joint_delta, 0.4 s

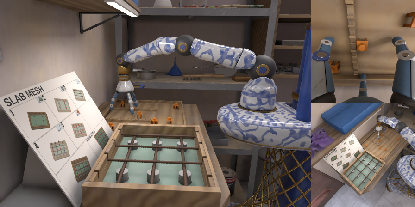R joints 14 69 -7 42 7 72 -79, 665 -184 26, -4 0 -100, 50 86 -2, 142, tips 0 -82 147, 71 41 147, -71 41 147. Torso joints 527. Base. Camera 448 1049 390, 5 -96 -26, -100 -5 1

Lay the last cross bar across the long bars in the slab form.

R480484502534499484516500t500500500i500500501m500501501
